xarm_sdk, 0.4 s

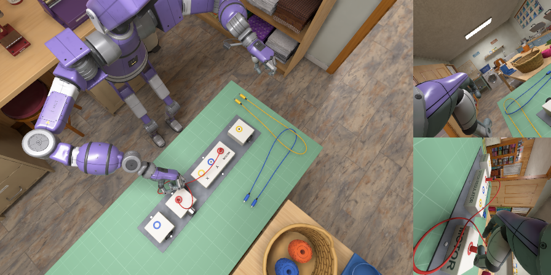R 609 -255 84, 71 -32 -63, 41 91 1, 10, tips 18 29 107, 17 65 108, 7 43 71, -10 40 63. L 539 330 228, 53 0 -85, -85 0 -53, 30, tips 16 -12 116, 17 -70 108, 6 -43 75, -10 -40 66. Base. Camera 771 -224 1066, -23 21 -95, 70 72 -1
right.set_servo_cartesian([608.6, -255.0, 84.4, 179.4, 50.7, 155.0])
right.set_gripper_position(91)
right.move_thumb(17.6, 28.7, 106.9)
right.move_index(17.5, 64.6, 108.2)
right.move_middle(6.7, 43.3, 71.4)
right.move_ring(-10.1, 40.4, 63.1)
left.set_servo_cartesian([538.9, 330.1, 227.8, -148.0, 0.0, -89.7])
left.set_gripper_position(268)
left.move_thumb(16.0, -11.6, 115.8)
left.move_index(17.0, -70.3, 107.9)
left.move_middle(6.2, -43.4, 74.5)
left.move_ring(-9.9, -40.3, 66.0)
base.move(0.0, 0.0, 0.0)

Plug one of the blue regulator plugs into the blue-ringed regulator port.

right.set_servo_cartesian([592.2, -248.8, 161.0, 164.5, 40.9, 133.3])
right.set_gripper_position(89)
right.move_thumb(17.6, 28.2, 106.8)
right.move_index(17.8, 64.6, 108.0)
right.move_middle(6.6, 43.4, 73.7)
right.move_ring(-10.1, 40.0, 65.3)
left.set_servo_cartesian([538.6, 330.1, 228.1, -147.9, 0.0, -89.7])
left.set_gripper_position(117)
left.move_thumb(16.9, -26.1, 106.2)
left.move_index(17.7, -64.4, 108.0)
left.move_middle(6.1, -43.3, 74.2)
left.move_ring(-10.4, -39.8, 66.2)
base.move(-0.1, 0.1, 0.0)
